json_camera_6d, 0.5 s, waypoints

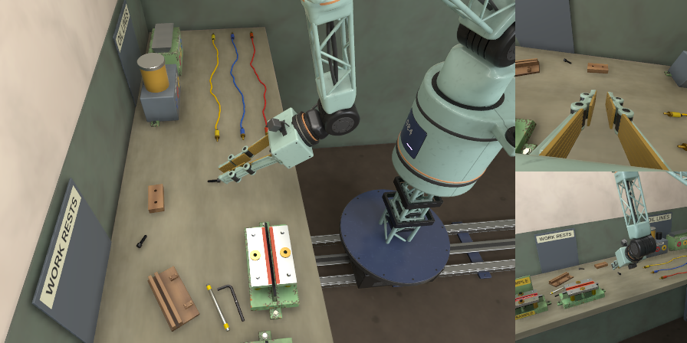R -81 1 997, -81 42 42, -7 -77 64, 24. Base. Camera 849, 0 -64 -77
{"arm": {"position": [-0.081, 0.001, 0.997], "rotation": [-0.588, -0.486, -0.646, -0.070, -0.765, 0.640], "gripper": 0.024}, "base": [0.000, 0.000, 0.000]}

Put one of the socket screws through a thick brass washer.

{"arm": {"position": [-0.100, 0.002, 1.045], "rotation": [-0.558, -0.529, -0.639, -0.011, -0.766, 0.643], "gripper": 0.024}, "base": [0.000, 0.000, 0.000]}
